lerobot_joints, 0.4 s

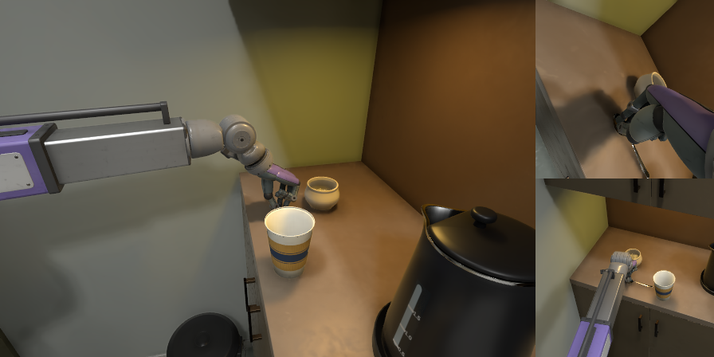R joints 18 89 194 0 -56 -17, 780 -235 19, -11 -16 -98, 99 -7 -10, 0, tips 15 44 122, 23 51 120, 6 50 122, -8 29 65, -17 31 57. Torso joints 651. Camera 389 -696 422, 54 70 -46, 78 -62 -2
{"j1.pos": 18.1, "j2.pos": 89.2, "j3.pos": 193.9, "j4.pos": -0.4, "j5.pos": -56.4, "j6.pos": -17.5, "grip.pos": 0, "thumb_x.pos": 14.9, "thumb_y.pos": 44.2, "thumb_z.pos": 121.6, "index_x.pos": 22.9, "index_y.pos": 51.3, "index_z.pos": 120.1, "middle_x.pos": 5.6, "middle_y.pos": 49.5, "middle_z.pos": 122.4, "ring_x.pos": -7.9, "ring_y.pos": 29.3, "ring_z.pos": 65.1, "little_x.pos": -17.0, "little_y.pos": 30.9, "little_z.pos": 57.5, "t1.pos": 650.6}

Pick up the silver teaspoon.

{"j1.pos": 14.4, "j2.pos": 88.8, "j3.pos": 198.9, "j4.pos": -16.5, "j5.pos": -60.0, "j6.pos": 13.4, "grip.pos": 0, "thumb_x.pos": 16.0, "thumb_y.pos": 51.7, "thumb_z.pos": 118.6, "index_x.pos": 22.7, "index_y.pos": 51.5, "index_z.pos": 120.9, "middle_x.pos": 5.4, "middle_y.pos": 45.3, "middle_z.pos": 120.5, "ring_x.pos": -8.4, "ring_y.pos": 29.3, "ring_z.pos": 68.1, "little_x.pos": -17.0, "little_y.pos": 30.9, "little_z.pos": 62.6, "t1.pos": 650.2}
